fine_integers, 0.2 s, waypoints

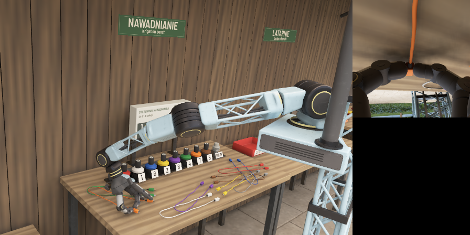R 671 325 13, -48 -15 -86, 13 -99 10, 7, tips 0 -18 158, 30 112 167, 0 12 160, -30 103 173. Camera -219 1374 868, 53 -80 -28, -82 -57 8
67122,32480,1251,29054,1523,-7685,694,0,-1785,15765,3034,11225,16724,0,1240,15954,-3034,10324,17326

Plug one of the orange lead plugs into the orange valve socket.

67003,32715,2809,29219,1624,-7843,0,0,-21,14632,3034,10785,17025,0,-1558,14026,-3034,10875,16999
